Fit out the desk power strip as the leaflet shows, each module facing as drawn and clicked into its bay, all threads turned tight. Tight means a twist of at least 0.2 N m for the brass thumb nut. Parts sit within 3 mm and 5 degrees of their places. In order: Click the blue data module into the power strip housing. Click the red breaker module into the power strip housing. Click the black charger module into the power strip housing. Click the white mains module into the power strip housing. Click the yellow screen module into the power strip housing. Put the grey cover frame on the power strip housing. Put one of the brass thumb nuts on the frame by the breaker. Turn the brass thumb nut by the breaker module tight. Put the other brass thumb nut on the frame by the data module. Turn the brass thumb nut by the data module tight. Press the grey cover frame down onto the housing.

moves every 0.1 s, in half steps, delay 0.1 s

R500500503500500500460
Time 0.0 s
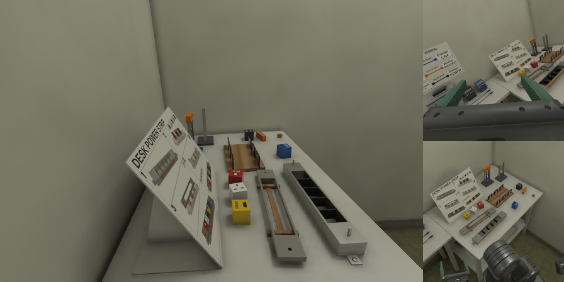C522 R603521267412507548548530583110e669441285

R495502512500502497460
R488508525501506496460
R477516552501512493500
R467526581502518489500
R459532605502524483475
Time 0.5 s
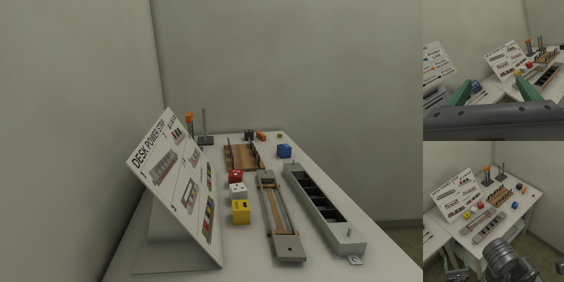C522 R597525280419512557558526577064e666440287

R455538618502528480500
R458540624499530480500
R461540627498530482500
R464538626496530480500
R467538626495528482500
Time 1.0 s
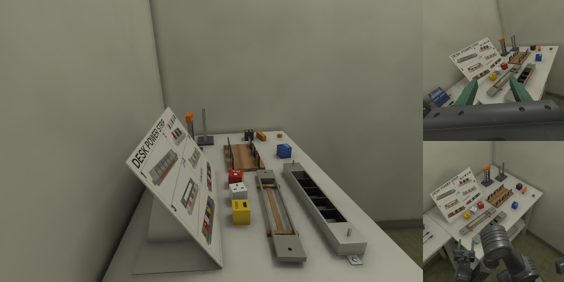C522 R587535309438524575578515560064e653440295

R471538627493528483500
R474538627493528483500
R475538626492526485500
R477538627489524485500
R479536627489524485500
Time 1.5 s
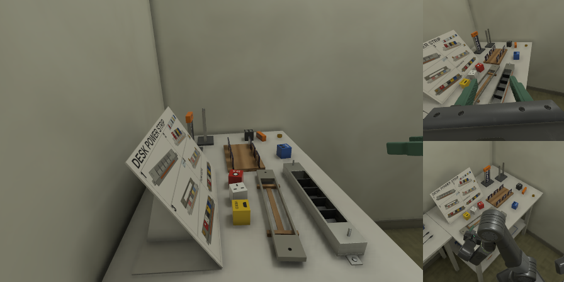C522 R580545343462538585592505538064e638442308

R481536628489522488500
R481536626488518489500
R482536627488516489500
R485536627487516491500
R486536625487514494500
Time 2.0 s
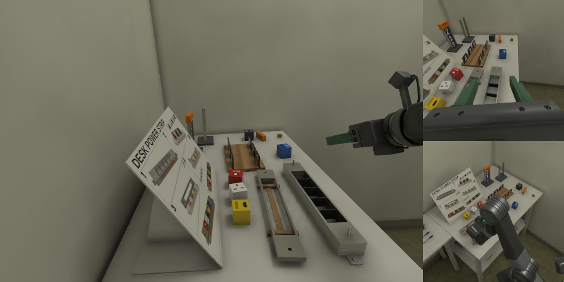C522 R575555377483550585598498521064e626445327

R486534625487510494500
R486534625487506494500
R489534625487504496500
R491534626487504499500
R491536626487502499500
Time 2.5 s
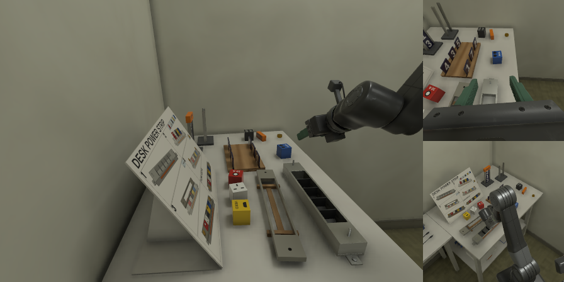C522 R572565410491561579599496514064e620451350

R492536625487498499500
R493538624487496502500
R495540622489496503500
R493548612490496505500
R495556598492496503500
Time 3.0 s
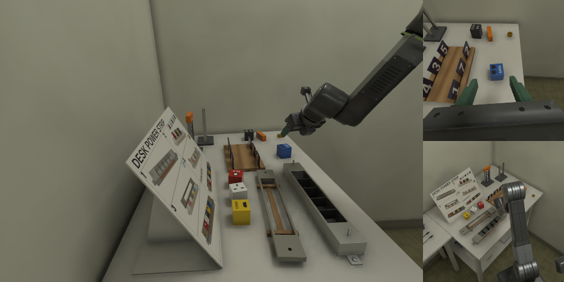C522 R570577442490569571599498516064e619461373

R496552570494496503500
R495542538
R496524513
hold
R499498499
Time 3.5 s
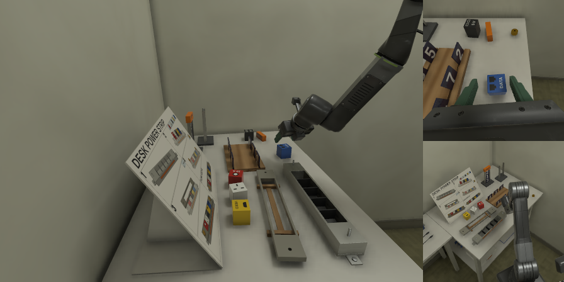C522 R570586453488571569598500517064e617469383

hold
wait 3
R501496496
hold
hold
hold
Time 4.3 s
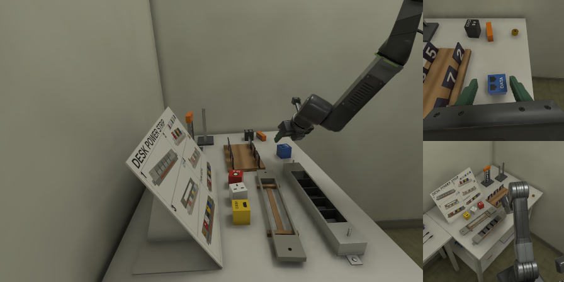C522 R569586452487571569598500518064e617469383

R503506503
R505514507
R506528514
R508536518500502500500
R506534514
R503526506
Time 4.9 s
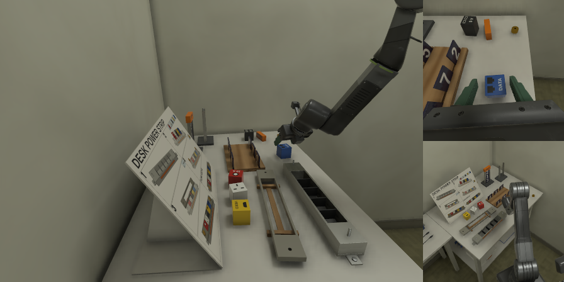C522 R571593456488571569599500517064e615474388

R501516501
R501508499
R501502499
hold
hold
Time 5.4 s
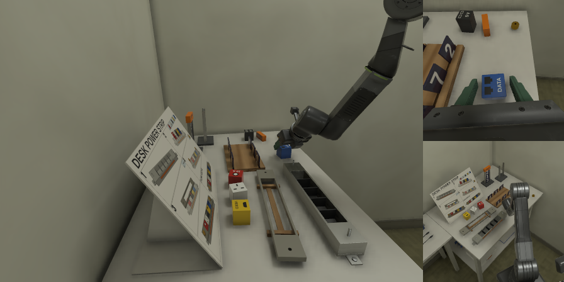C522 R571596457488571570599500517064e615476389

R500498497500502500466
hold
hold
hold
hold
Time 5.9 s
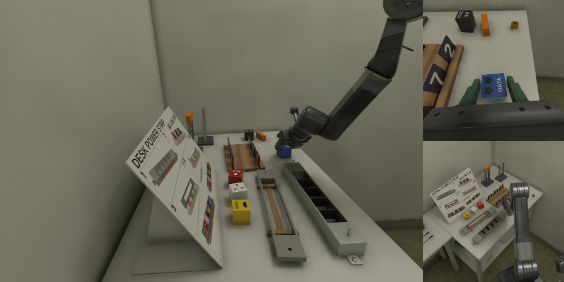C522 R570596456489571570599500516044e614476389

hold
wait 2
R503490497
R503482497
R501462496
R499446489
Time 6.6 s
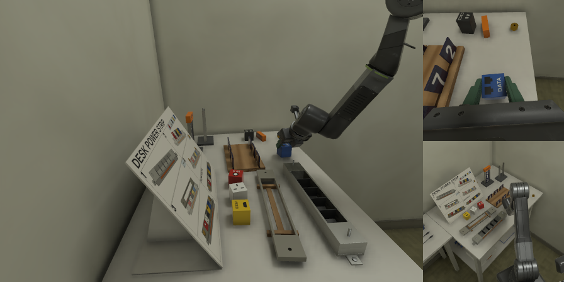C522 R571593456489571569599500516044e616474387

R496434456501504499500
R493432421503508500500
R493438391503510500500
R494450379501510499500
R495462371500510497500
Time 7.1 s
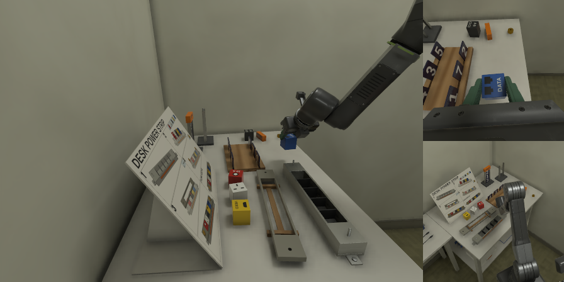C522 R569577435493570571599500510044e616460368

R493472370499512499500
R496486373499510501500
R498500383499508501500
R500520419
R501534455500504500500
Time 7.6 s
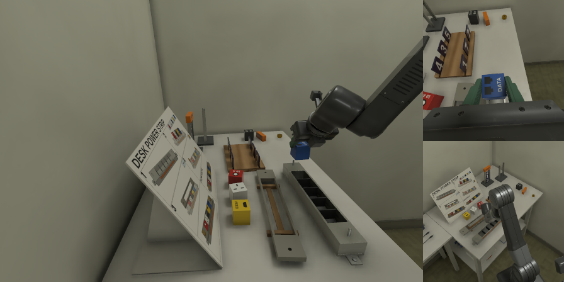C522 R567575406497571571600500503044e613456348

R502534483
R501520493
hold
R503500500
hold
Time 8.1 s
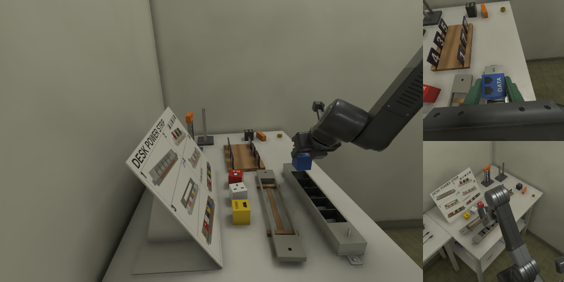C522 R568580403498571571600500502044e609459348

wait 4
R501500501
hold
hold
hold
R503508497499500499500
R503518497
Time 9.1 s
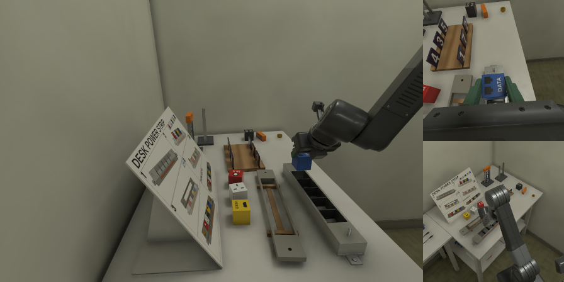C522 R568581404499571570600500502044e609459348

R501524499
R503526500
R503528500
R503528500
R501526499
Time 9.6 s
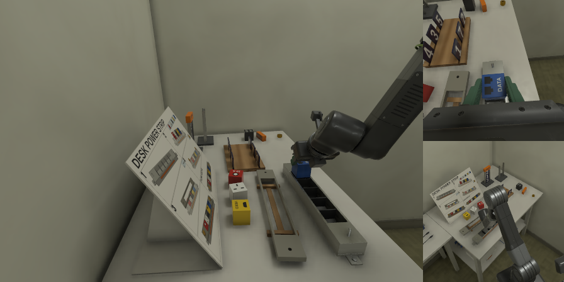C522 R567588403499571570600500502044e604464350

R503528500
R503530500
R503532500
R503532500
R503528500
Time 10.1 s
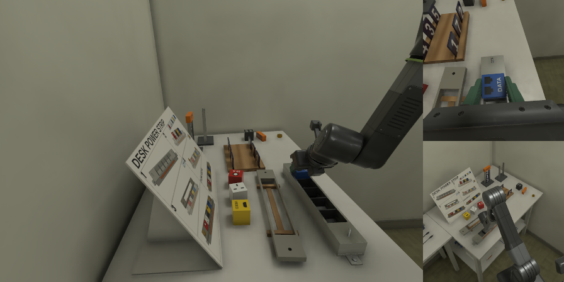C522 R567595403499570571600500502044e600469352

R503518500
hold
R503506500
R503496500
R504494498
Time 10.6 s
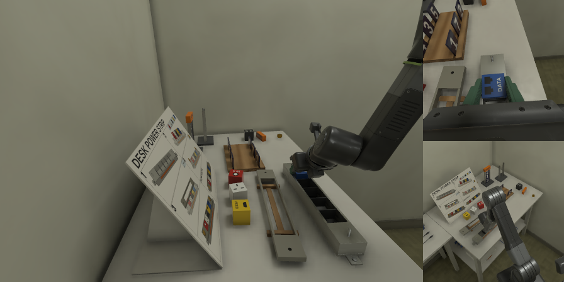C522 R567595403499571571600500502044e600469352

hold
hold
R503498500500500500500
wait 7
R503498500500500500520
R503496500
R503494500
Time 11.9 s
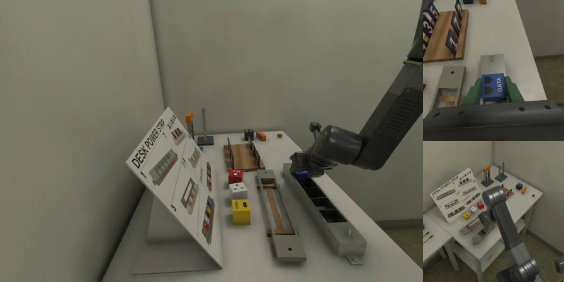C522 R567595403498571571600500502045e600469352

hold
R501498499
hold
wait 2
R501494499
R501486499
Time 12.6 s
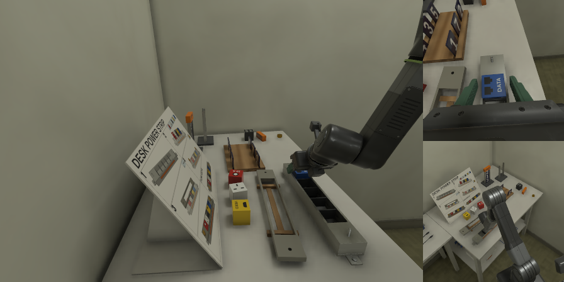C522 R568594403499571570600500502064e601468352

R503470500
R503456500
R503442500
R501434499
R501444499
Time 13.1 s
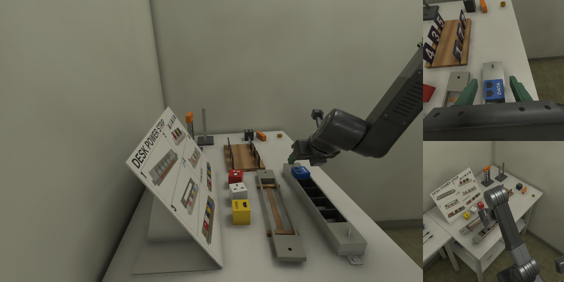C522 R568582403498571570600500502064e608460348

R500462500
R500480500
hold
hold
hold
B501498501
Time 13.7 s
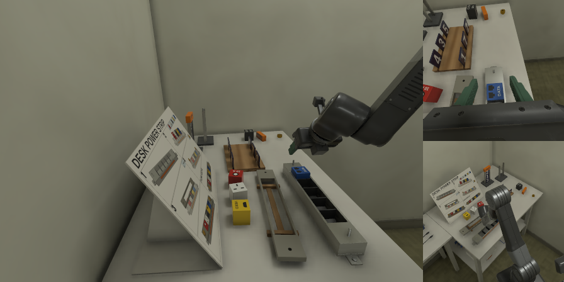C522 R568577403499571570600500502064e611457347

B503494503
B506487506
B510479509
B514472512
B517466515
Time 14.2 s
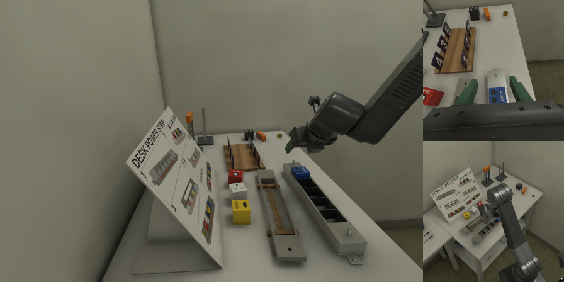C522 R565577409497571571600500505064e610457354

B520460518
B523454520
B525449522
B528445525
B530442526
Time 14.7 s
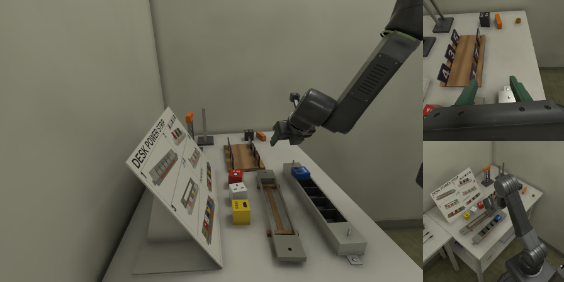C522 R555577426491571570599500512064e604457375

B531439527
B532437528
B533435529
B533435529
B533435529
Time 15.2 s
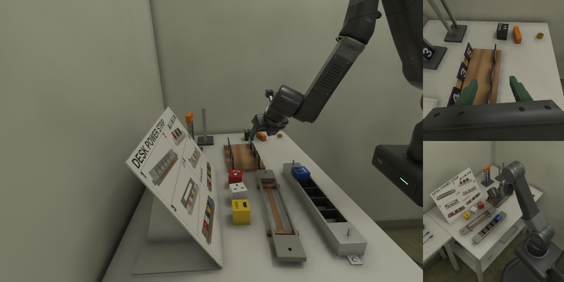C522 R539577449484571569597500523064e594457403

B532437529
B531439528
B530441526
B528444524
B526449523
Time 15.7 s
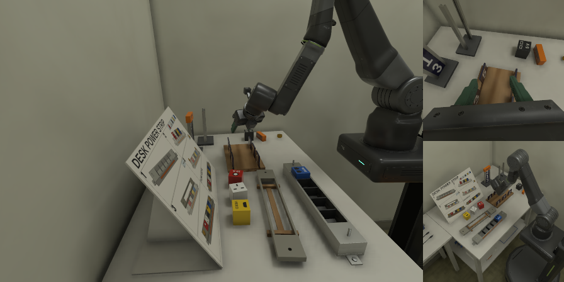C522 R522577469477571567595500532064e581457428

B523454521
B521459518
B517465515
B514471513
B511478510
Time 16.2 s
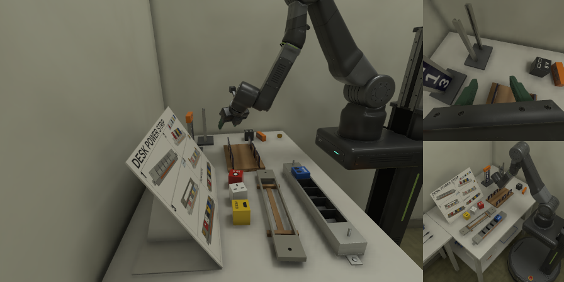C522 R510577480473571565592500538064e572457443

B507485507
B503493503
hold
hold
hold
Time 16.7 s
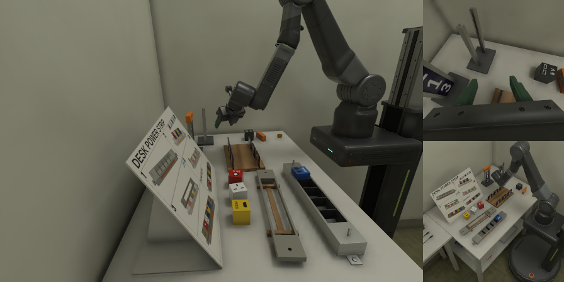C522 R508577482472571565592500540064e570457446

hold
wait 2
R503492500
R503484500
R503466500499502501500
R504454498497508503500
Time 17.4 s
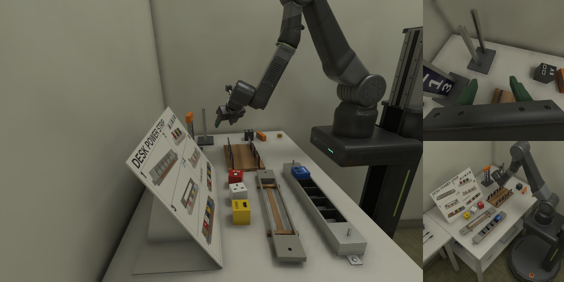C522 R508575482472571565592500539064e572455446

R513454485489534512500
R524464470478560521500
R531484460474576525500
R535502456473584524500
R534514450471586523500
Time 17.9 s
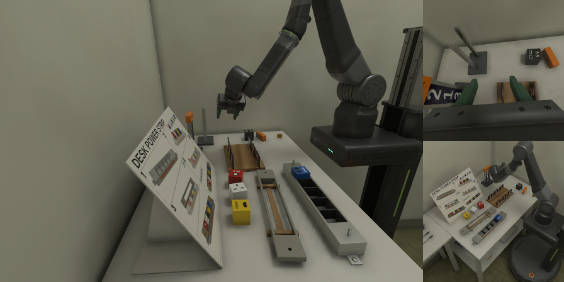C522 R513566476490578562598518494064e578451441

R533516446471586520500
R531516445471586517500
R528518442471586514500
R525516439472586510500
R522516437472586507500
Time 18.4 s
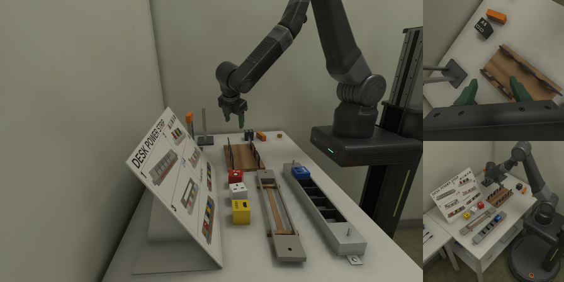C522 R521571461516592537560521423064e577452440

R518514435471588506500
R514512434470588503500
R509508433470586500500
R505508432472586499500
R501506433471586496500
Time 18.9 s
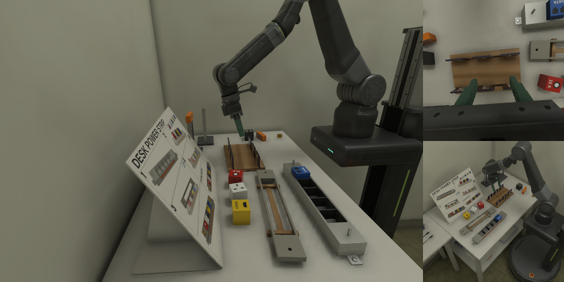C522 R525574441525596490478496403064e576452443

R495504434470586494500
R491502435470586492500
R488500435471588487500
R484500437472588483500
R483502439472586483500
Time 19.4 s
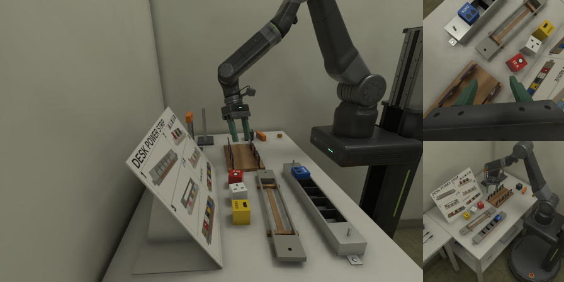C522 R522575425512588454419482444064e576452447

R480506442472586480500
R480512442472584477500
R477528444475576477500
R480542447479562478500
R487544464487538485500
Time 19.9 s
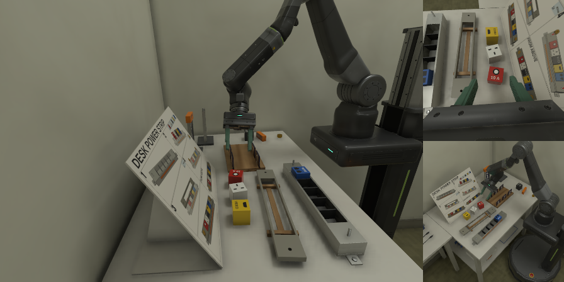C522 R516580409486575435401495516064e572455445

R495534482
R500518494
hold
hold
hold
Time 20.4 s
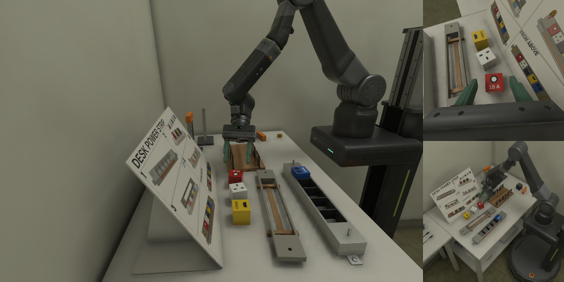C522 R515586405482573434404501527064e568458444

R501508496
R500516492
R498530485
R496540480500500503500
R498538485
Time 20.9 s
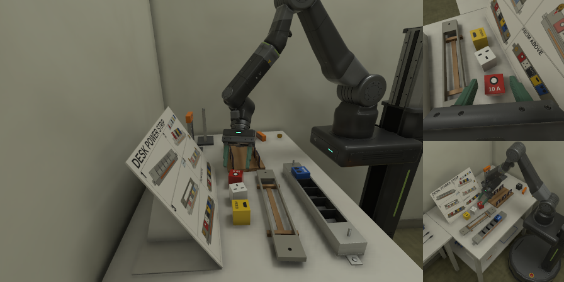C522 R514592402482573434404500526064e564463442

R500528494
R501516499
R503510500
R503502500500498500500
R501500501
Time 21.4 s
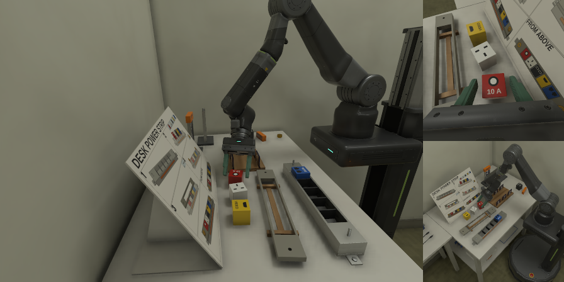C522 R514596401482573434403500526064e561466441

hold
R501498501500500500466
hold
hold
hold
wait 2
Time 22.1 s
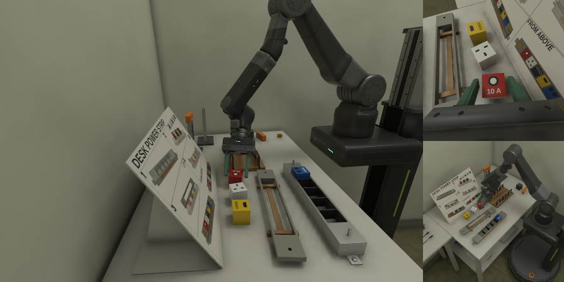C522 R514596401482573434403500526045e561466441

hold
hold
R501494499
R501488499
R501472501
R506454500499502501500
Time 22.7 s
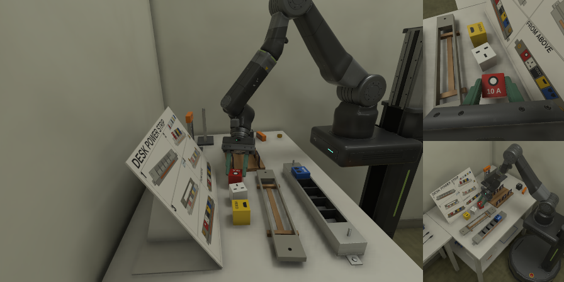C522 R514594401482573434403500526044e563464441

R517432491497512500500
R531420474496526499500
R545428447494542497500
R558450423493552496500
R564470412498556496500
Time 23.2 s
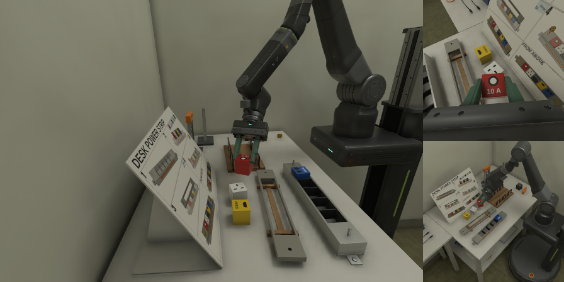C522 R523577391465571439415502552044e582449436

R562482419504552496500
R545490444506534497500
R525494472504518501500
R515496487503510503500
R515498489501510501500
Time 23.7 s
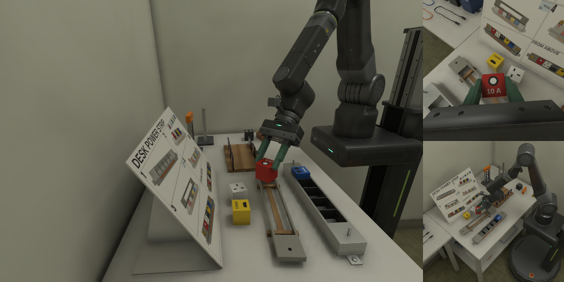C522 R533574377450573454433501575044e594445427

R522502490504510498500e519498479
R521502489504510498500e529498465
R513492482502510504500e531498466
R509490481500510506500e519498482
R521492476502516504500
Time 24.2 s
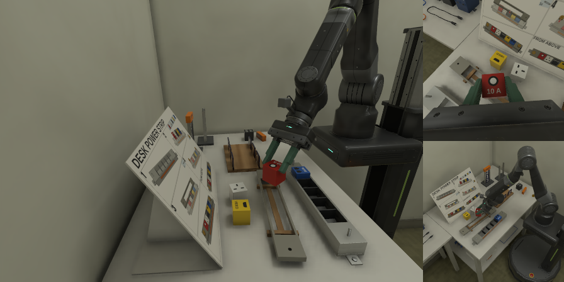C522 R537574373445574461441498580044e600445421

R545492460502530507500
R571490443502542510500
R589488435498550509500
R593494439494554503500
R592506446494552495500
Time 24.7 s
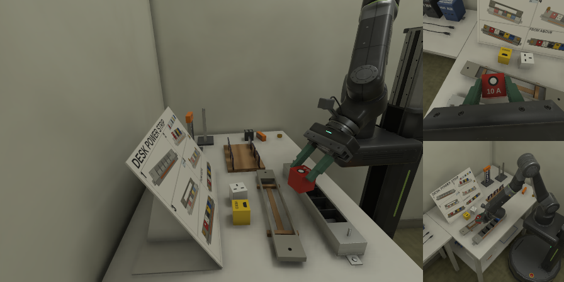C522 R555572359430570485476497597044e613446407

R580522456494544492500
R550536475495528493500
R521540489498512496500
R504528498
R501514501
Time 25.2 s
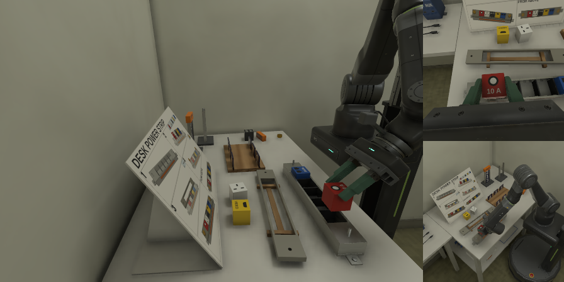C522 R567580352432573499498500600044e616453395

hold
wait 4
R499500501
hold
R500498503500502500500
R500498503
